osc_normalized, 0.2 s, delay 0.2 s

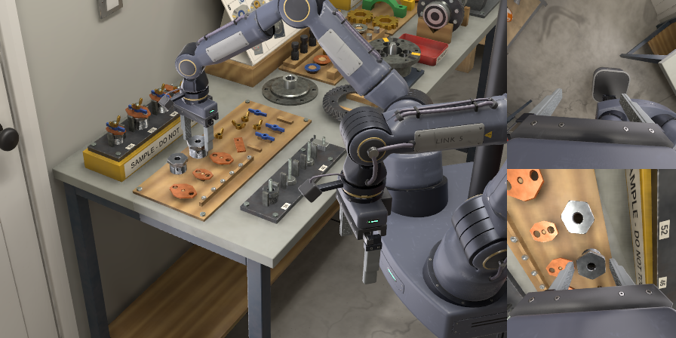R 490 -496 50, 0 0 -100, 57 -82 -1, 66. L 343 285 309, 0 0 -100, 0 -100 0, 110. Base. Camera 718 1267 1210, -17 -80 -58, -98 21 -1

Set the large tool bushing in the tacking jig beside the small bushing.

[-0.001, 0.003, -0.001, 0.000, -0.006, 0.000, -0.21, 0.000, 0.000, 0.000, 0.000, 0.000, 0.000, -1.00, 0.000, 0.000, 0.000]
